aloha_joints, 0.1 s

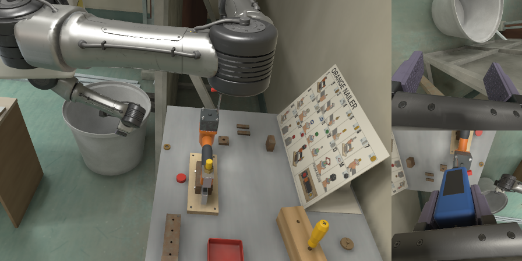R joints 95 26 -97 109 93 -84 -17, 463 -52 436, 0 0 -100, -99 -16 0, 42. L joints -23 -4 -14 91 -44 -97 2, 161 236 -11, -25 65 -72, 38 75 54, 94. Torso joints 535. Base. Camera 236 -800 891, 16 72 -67, 99 -14 8
[-0.405, -0.065, -0.239, 1.588, -0.766, -1.691, 0.028, 1.00, 1.665, 0.448, -1.698, 1.896, 1.623, -1.462, -0.291, 0.45, 0.535, 0.000, 0.000, 0.000]

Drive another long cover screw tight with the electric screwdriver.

[-0.404, -0.065, -0.238, 1.587, -0.766, -1.690, 0.028, 1.00, 1.666, 0.449, -1.695, 1.971, 1.617, -1.462, -0.173, 0.34, 0.535, 0.000, 0.000, 0.000]
